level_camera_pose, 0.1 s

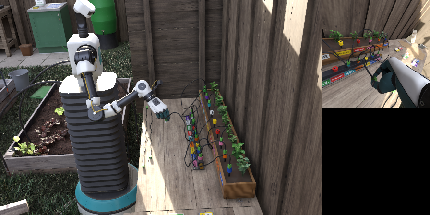R -22 904 1576, 29 96 8, 54 -10 -83, 2, tips 16 35 124, 17 58 125, 7 45 62, -10 43 56, -22 42 51. Base. Camera 1066, -3 47 88, 100 6 0
R494726644529596508554490417002t500500500i500500500m500500500r500500500l500500500 B500500500

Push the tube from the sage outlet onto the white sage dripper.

R496725651535593512550492414000t501511497i501491497r500500501
